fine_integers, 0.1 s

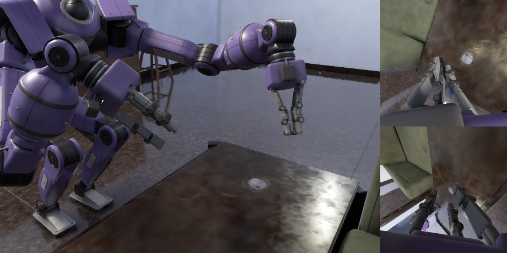R 724 -163 206, 64 43 -63, -75 19 -64, 35. L 909 118 159, 35 -26 -90, -83 -53 -17, 9. Camera 1131 -625 463, -55 74 -38, 81 59 0
72442,-16268,20601,-15846,16150,-2007,3526,90876,11763,15898,26142,-14867,6913,867

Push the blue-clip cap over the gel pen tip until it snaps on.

72486,-16270,20650,-15862,16151,-1993,3525,90121,12728,14531,24181,-19196,5845,0
